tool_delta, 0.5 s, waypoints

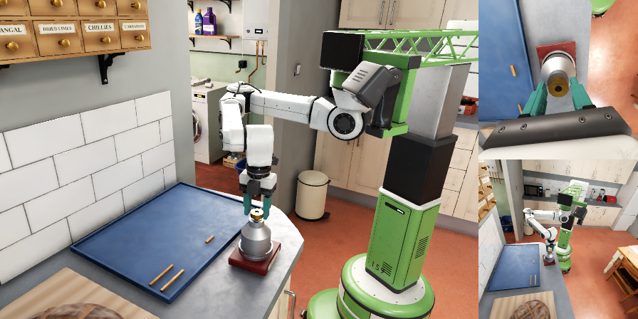R 56 525 831, 0 100 0, 93 0 -38, 46. Base. Camera 689, 0 40 92, 100 -1 0

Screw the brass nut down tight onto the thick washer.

R500500500500500500456 B500500500
